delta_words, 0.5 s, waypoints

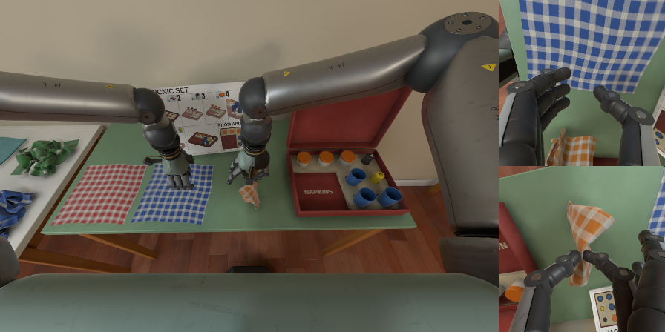R 13 515 320, -1 100 1, -100 -1 9, 0, tips 0 -10 146, 23 78 145, 0 8 147, -23 77 145. L -228 554 336, 0 100 -1, -1 1 100, 30, tips 0 25 145, 23 -22 146, 0 -23 147, -23 -23 147. Base. Head 0 54. Camera 667, 0 81 58, 100 0 0

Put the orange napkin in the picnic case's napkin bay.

R right 2 up 9 away 1 tipaway 0 close 1t500510496i500501500m500486494r500501500 L right 0 open 1t500500500i500500500m500499500r500500500 B500500500
